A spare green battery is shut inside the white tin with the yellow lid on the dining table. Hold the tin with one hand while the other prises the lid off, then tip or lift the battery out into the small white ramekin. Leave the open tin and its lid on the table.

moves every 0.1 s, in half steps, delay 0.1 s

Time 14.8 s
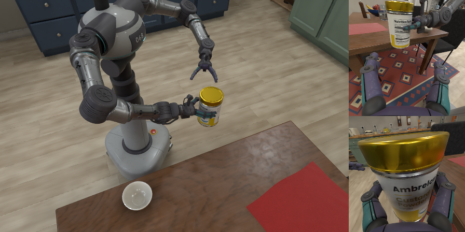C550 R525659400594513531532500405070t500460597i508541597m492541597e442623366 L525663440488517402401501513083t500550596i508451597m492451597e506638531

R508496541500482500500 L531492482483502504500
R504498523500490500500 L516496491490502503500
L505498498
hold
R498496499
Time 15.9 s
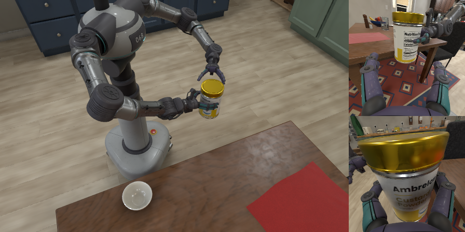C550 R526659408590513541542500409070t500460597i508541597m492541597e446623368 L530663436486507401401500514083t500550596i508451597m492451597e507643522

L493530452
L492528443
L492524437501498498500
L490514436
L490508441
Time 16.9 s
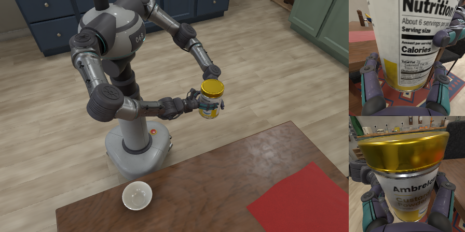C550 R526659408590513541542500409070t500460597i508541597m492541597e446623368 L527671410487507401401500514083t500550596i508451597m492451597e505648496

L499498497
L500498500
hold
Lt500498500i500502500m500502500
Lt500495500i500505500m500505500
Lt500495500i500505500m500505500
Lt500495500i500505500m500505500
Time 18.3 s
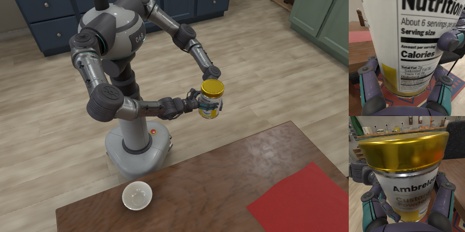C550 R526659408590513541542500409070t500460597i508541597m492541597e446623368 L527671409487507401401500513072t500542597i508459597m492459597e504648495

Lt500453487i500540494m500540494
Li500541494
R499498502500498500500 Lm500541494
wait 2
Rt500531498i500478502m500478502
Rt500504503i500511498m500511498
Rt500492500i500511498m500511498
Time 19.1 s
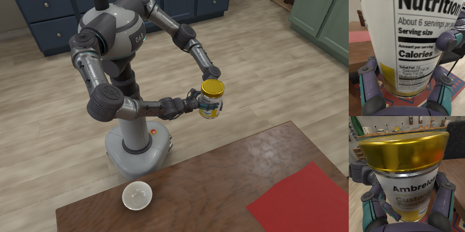C550 R526659408590513542542500409070t500460597i508542597m492542597e446623368 L527671409487507401401501513070t500540597i508458597m492459597e504648495

R498498499t500494500i500512496m500512496
Rt500490498i500511495m500511495
R500502500t500489496i500507497m500507497
Rt500489495i500502499m500502499
Rt500492496i500499501
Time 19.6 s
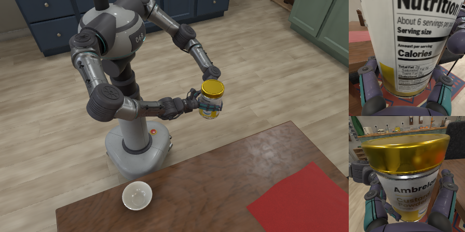C550 R526659408590513542542500409083t500451596i508558592m492557593e446623368 L527671409487507401401500513070t500540596i508458597m492459597e504648495

Ri500498501m500498501
hold
hold
R494488498495500507500
R491476496492500514500
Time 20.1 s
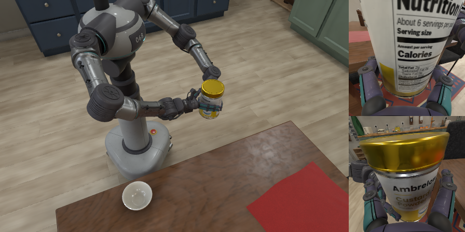C550 R526659408590513542542500409083t500443592i508556593m492556593e446623368 L527671409487507401401500513070t500540596i508458597m492459597e504648495

R489466496488500525500
R490462498485500533500
R493458502481498540500
R499458502478500545500
R506466500478502545500
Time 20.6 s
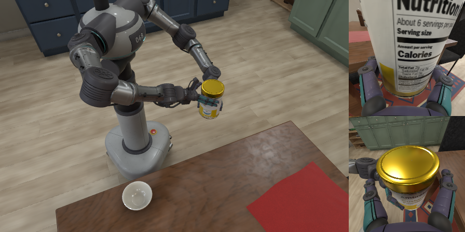C550 R524651407583539540543500410083t500443592i508556593m492556593e446605369 L527671409487507401401500513070t500540596i508458597m492459597e504648495

R512474502481502540500
R513484505484500530500
R511492504490500522500
R507498503
R503498503499500504500
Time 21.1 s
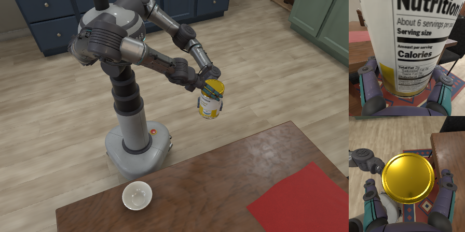C550 R526646408565569530542500409083t500443592i508556593m492556593e454584383 L527671409487507401401500513070t500540596i508458597m492459597e504648495

hold
hold
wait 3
R501500498t500511504i500489504m500489504 Lt500455487m500542493
R503500499t500514504i500486504m500486504
R503500499t500516503i500484503m500484503
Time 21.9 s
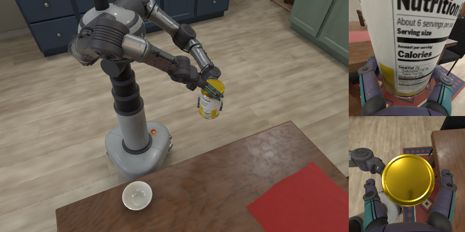C550 R527646408564571530542500409083t500444593i508555594m492555594e455584384 L527671409487507401401500513070t500540596i508458597m492459597e504648495

Rt500513501i500487501m500487501
Rt500511503i500494502m500494502
Rt500527504i500480504m500480504
Rt500545497i500465501m500465501
Rt500550492i500459498m500459498
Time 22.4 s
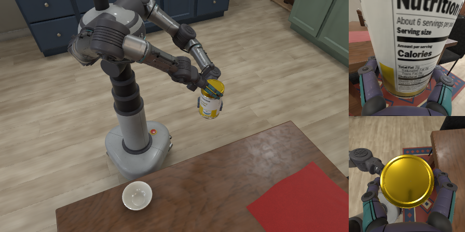C550 R527646408564571530542500409079t500454596i508546597m492545597e455584384 L527671409487507401401500513070t500540596i508458597m492459597e504648495

Ri500458497m500458497
hold
hold
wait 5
R499498502498500499500
R499496502494500498500
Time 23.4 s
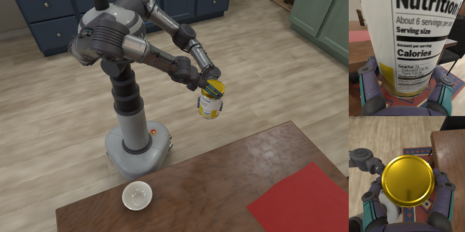C550 R527646408564570530543500410077t500456597i508545597m492545597e455584384 L527671409487507401401500514070t500540596i508458597m492459597e504648495

R500494500491500496500
R500492500489502496500
R500488500488502493500
R500486500488500493500
R501482498t500550491i500461497
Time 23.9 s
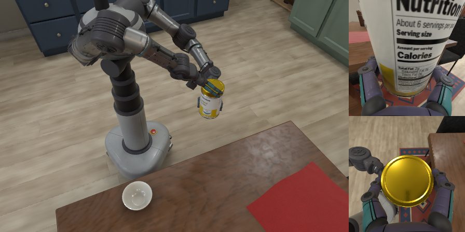C550 R527645408566571525542492410077t500455596i508543597m492544597e455580388 L527670408486507401401501514070t500540596i508458597m492459597e504648495

R501478498i500471498m500456496
R499474497506500502500
R498472499512500507500i500470497m500454495
R500472500514500508500
R500476500511500504500
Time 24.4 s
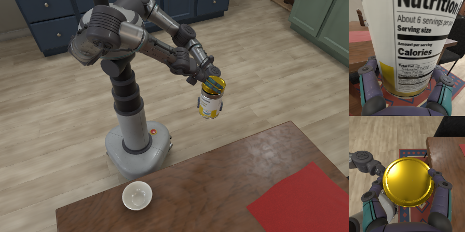C550 R527639408566571526542494410073t500458597i508538599m492546597e453578388 L527671409487507401401500513070t500540596i508458597m492459597e504648495

R500486500506500502500
hold
R499498502
hold
Rm500452495
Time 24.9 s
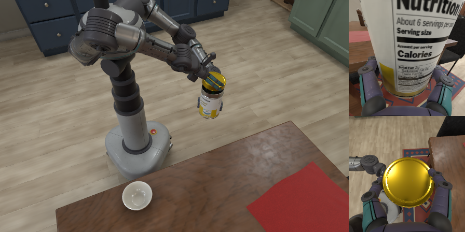C550 R527636408564571529542499409073t500458597i508538599m492546596e451579386 L527671409487507401401500513070t500540596i508458597m492459597e504648495

hold
R501498492502502501500
R500498477502508501500
R502500460500514500500
R504500446500518500500
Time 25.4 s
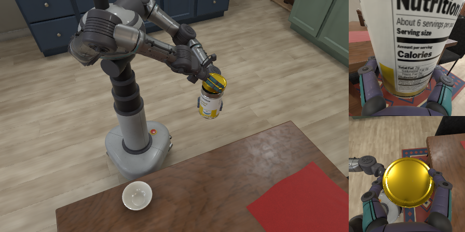C550 R527636404565571528539500408073t500458597i508539599m492546596e451579385 L527671409487507401401500513070t500540596i508458597m492459597e504648495

R505504431500522500500
R505510420500528500500
R506520417500530500500
R505534419500532500500
R506548423500532500500m500451494
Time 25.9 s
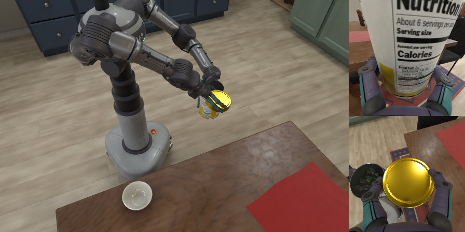C550 R529639384570571512516500401073t500458597i508539598m492546596e450581383 L527671409487507401401500513070t500540596i508458597m492459597e504648495

R506562427500532500500
R505572431500534500500
R504578433498534499500 Li500540494m500543493
R505578436498532499500
R505576438500532500500
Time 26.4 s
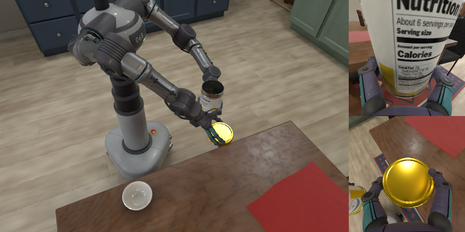C550 R530658365570571490486500401073t500458597i508539598m492546596e457592380 L527671409487507401401500513070t500540596i508458597m492459597e504648495

R504572444500528500500
R503564452500524500500
R502556462500518500500t500545484i500487496m500443487
R502546473500512500500t500545484i500504500m500439485
R501536481500508500500t500545483i500508501m500438484
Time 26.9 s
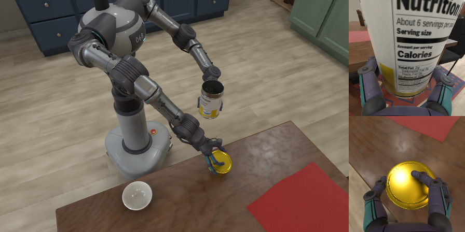C550 R531676352566571475465501406056t500464598i508512596m492549595e463609380 L527671409487507401401500513070t500540596i508458597m492459597e504648495

R500528489t500543484i500507501m500442490
R500520494i500505501m500443492
R500514496t500541485i500501500m500439490
R499510497t500541486m500436488
R499508497500500500500
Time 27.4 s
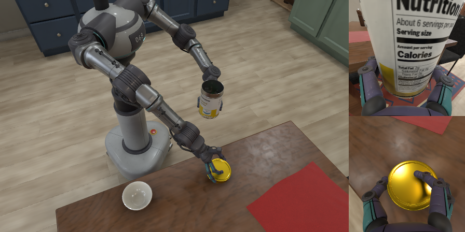C550 R532681349566571474462500407057t500465597i508516595m492552594e464617381 L527671409487507401401501513070t500540596i508458597m492459597e504648495

Ri500502502m500435486
R500504500
hold
Rm500437488
Rt500513501i500513500m500470505
Rt500489500i500526501m500510495
Rt500492500i500525501m500513493
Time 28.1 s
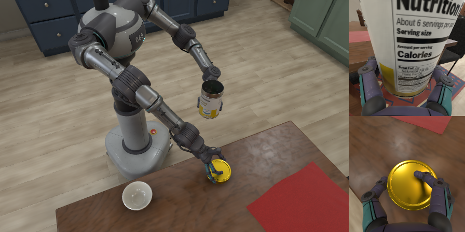C550 R532681349566570473462500407059t500464597i508516595m492552594e464617381 L527671409487507401401500513070t500540596i508458597m492459597e504648495

Rt500492499i500530497m500514492
Rt500490497i500526493m500508495
Rt500488496i500520493m500498501
Rt500488496i500508500m500493505
Ri500502502m500493505
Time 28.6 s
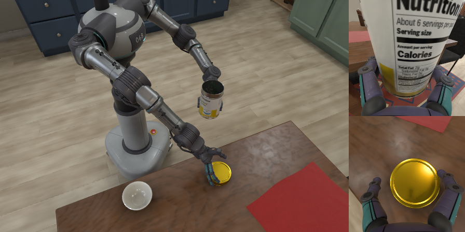C550 R532682349566571474462500407083t500450595i508553592m492564588e464618381 L527671409487507401401500513070t500540596i508458597m492459597e504648495

Rt500497499i500500503m500495504
Ri500500501
hold
hold
hold
R495492502
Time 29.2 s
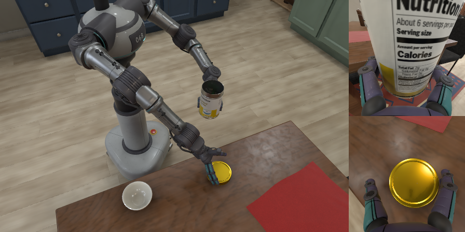C550 R532682349566571474462500407083t500443592i508556593m492557593e464618381 L527671409487507401401500513070t500540596i508458597m492459597e504648495

R490484505
R485474507500498500500
R481468512501498498500
R473464520500494494500
R467462530500488489500
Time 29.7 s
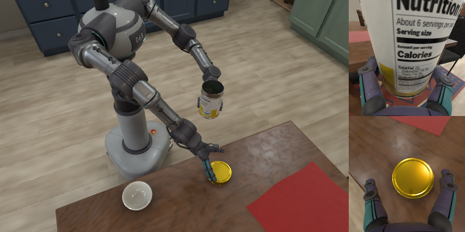C550 R529677350566570474463501407083t500443593i508556593m492556593e462610379 L527671409487507401401500513070t500540596i508458597m492459597e504648495

R462462543500480483500e446458469
R459464557500472477500e431476461
R458466570502464471500e415500453
R456466577502460467500e407524452
R454466581501458464500e402538459
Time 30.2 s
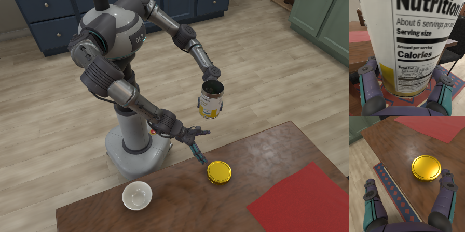C550 R519668363581557490484506402083t500443593i508556593m492556593e446602370 L527671409487507401401500513070t500540596i508458597m492459597e504649495

R455468584501458464500
R457468580501458464500
R456470575500460466500
R462474567499464470500
R469478559499468474500
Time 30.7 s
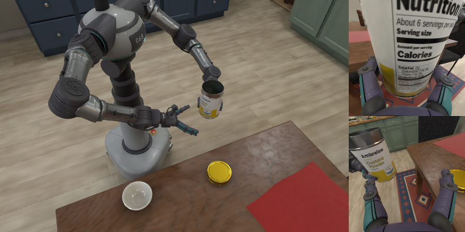C550 R507659385593528524523505403083t500443593i508556593m492556593e424614362 L527671409487507401401500513070t500540596i508458597m492459597e505649495

R476484546502476479500
R480488535501482485500
R490492520501490492500
hold
hold
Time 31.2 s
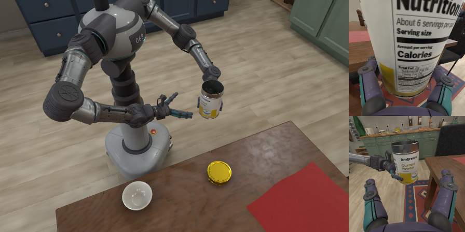C550 R502654396590512542542500409083t500443593i508556593m492556593e421616362 L527671409487507401401500513070t500540596i508458597m492459597e504649495

hold
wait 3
R512506507
R528512515
R547516522
R558516527498500499500
